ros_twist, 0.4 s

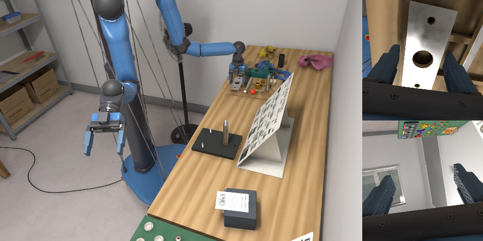R 279 -656 1138, 31 -85 -42, 94 34 0, 94. L 432 369 815, -1 0 -100, 100 0 -1, 70. Base. Camera 802 -1102 1717, -37 70 -61, 91 40 -10

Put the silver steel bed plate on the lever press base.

right_twist: {linear: {x: 0.000, y: 0.000, z: 0.000}, angular: {x: 0.00, y: 0.00, z: 0.00}}
right_gripper: {position: 0.094}
left_twist: {linear: {x: 0.001, y: 0.000, z: -0.001}, angular: {x: 0.00, y: 0.00, z: 0.00}}
left_gripper: {position: 0.046}
cmd_vel: {linear: {x: 0.000, y: 0.000}, angular: {z: 0.000}}
